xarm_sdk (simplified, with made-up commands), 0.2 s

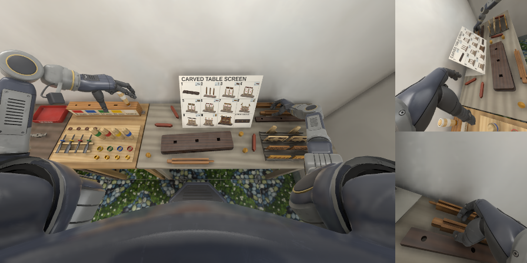R 602 -480 40, 18 26 -95, 98 -15 14, 33, tips 15 23 124, 24 70 125, 6 71 125, -9 40 66, -21 39 59. L 443 307 309, 5 -7 -100, -56 83 -9, 96, tips 15 12 123, 23 -106 124, 6 -106 125, -10 -40 66, -21 -39 59. Base. Head 0 62. Camera 98 -1 714, 47 0 -88, 0 -100 0
right.set_servo_cartesian([602.1, -479.8, 39.8, 171.6, -16.3, 83.6])
right.set_gripper_position(290)
right.move_thumb(15.0, 22.9, 124.4)
right.move_index(23.8, 70.4, 125.4)
right.move_middle(6.0, 70.8, 125.4)
right.move_ring(-9.5, 40.1, 66.1)
right.move_little(-21.3, 39.2, 59.4)
left.set_servo_cartesian([442.7, 307.1, 309.1, -175.0, 0.0, -146.1])
left.set_gripper_position(850)
left.move_thumb(15.1, 12.3, 123.0)
left.move_index(23.2, -105.6, 124.3)
left.move_middle(5.9, -106.2, 125.3)
left.move_ring(-9.9, -40.4, 66.3)
left.move_little(-21.4, -39.1, 59.3)
base.move(0.0, 0.0, 0.0)
head.move(0.0, 62.0)

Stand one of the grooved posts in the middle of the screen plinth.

right.set_servo_cartesian([603.5, -480.4, 32.9, 171.5, -16.2, 83.6])
right.set_gripper_position(292)
right.move_thumb(15.2, 22.6, 124.5)
right.move_middle(6.0, 70.9, 125.4)
right.move_ring(-9.5, 40.1, 66.0)
right.move_little(-21.1, 39.2, 59.3)
left.set_servo_cartesian([442.5, 307.5, 309.1, -175.0, 0.0, -146.1])
left.move_thumb(15.1, 12.0, 123.1)
left.move_index(23.1, -105.7, 124.2)
left.move_middle(6.0, -106.2, 125.3)
left.move_ring(-10.0, -40.4, 66.3)
left.move_little(-21.2, -39.2, 59.3)
